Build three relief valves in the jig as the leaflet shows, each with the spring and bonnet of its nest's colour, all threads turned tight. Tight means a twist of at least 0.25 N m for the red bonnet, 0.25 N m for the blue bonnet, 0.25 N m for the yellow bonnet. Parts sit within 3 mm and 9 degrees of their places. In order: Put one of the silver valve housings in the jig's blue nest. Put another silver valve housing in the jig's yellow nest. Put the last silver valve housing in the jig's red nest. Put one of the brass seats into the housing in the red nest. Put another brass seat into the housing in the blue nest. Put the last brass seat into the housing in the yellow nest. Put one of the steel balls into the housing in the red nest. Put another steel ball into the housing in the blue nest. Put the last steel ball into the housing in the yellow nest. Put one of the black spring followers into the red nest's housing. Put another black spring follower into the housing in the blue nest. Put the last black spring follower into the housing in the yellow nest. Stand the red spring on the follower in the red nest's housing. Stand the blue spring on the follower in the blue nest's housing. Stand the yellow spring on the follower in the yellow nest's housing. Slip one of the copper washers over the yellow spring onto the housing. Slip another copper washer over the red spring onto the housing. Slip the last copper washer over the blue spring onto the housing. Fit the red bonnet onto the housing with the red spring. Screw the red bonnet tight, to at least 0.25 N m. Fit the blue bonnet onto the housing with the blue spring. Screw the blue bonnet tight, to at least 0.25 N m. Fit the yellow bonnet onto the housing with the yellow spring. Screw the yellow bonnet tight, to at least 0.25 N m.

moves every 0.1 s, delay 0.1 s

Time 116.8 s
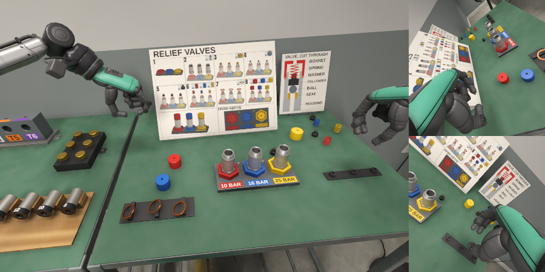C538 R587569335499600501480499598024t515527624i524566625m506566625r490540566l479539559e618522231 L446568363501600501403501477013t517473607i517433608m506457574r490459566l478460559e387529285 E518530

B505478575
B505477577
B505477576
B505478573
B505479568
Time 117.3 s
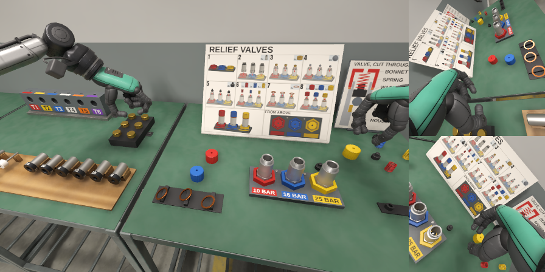C538 R587569335499600501480499598024t515527624i524566625m506566625r490540566l479539559e618522231 L446568363501600501403501477013t517473607i517433608m506457574r490459566l478460559e387529285 E518530

B504481562
B503484554
B503487544
B502490533
B501494521
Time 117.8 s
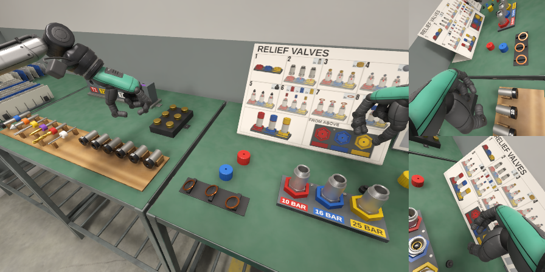C538 R587569335499600501480499598024t515527624i524566625m506566625r490540566l479539559e618522231 L446568363501600501403501477013t517473607i517433608m506457574r490459566l478460559e387530285 E518530

hold
hold
hold
hold
hold
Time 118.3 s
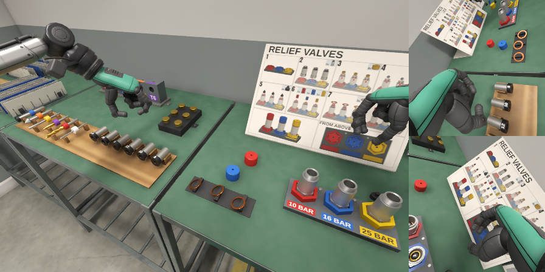C538 R587569335499600501480499598024t515527624i524566625m506566625r490540566l479539559e618522231 L446568363501600501403501477013t517473607i517433608m506457574r490459566l478460559e387529285 E518530

E498500
E481500
E452501
E418502
E393502
